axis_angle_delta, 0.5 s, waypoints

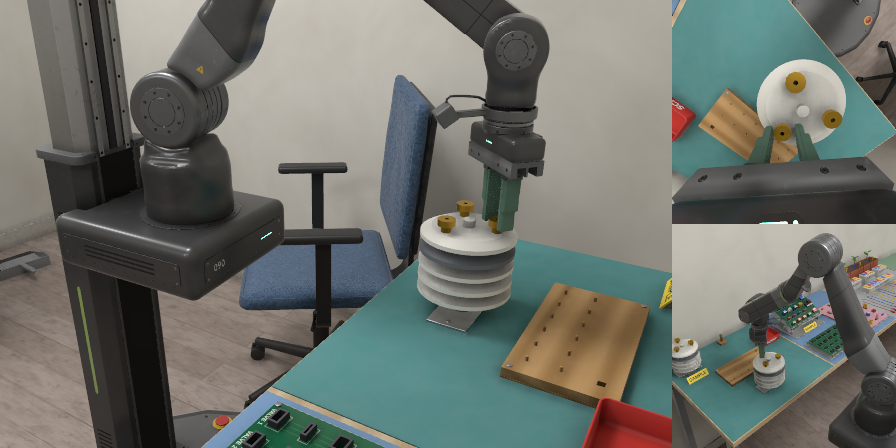R 563 49 156, 0 0 -100, -70 71 0, 30. Base. Camera 745 -754 480, -44 81 -39, 88 47 0

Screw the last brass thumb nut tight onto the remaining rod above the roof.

position: 0.0 0.0 0.0; rotation: 0.00 0.00 1.00 66.7
base: 0.0 0.0 0.0
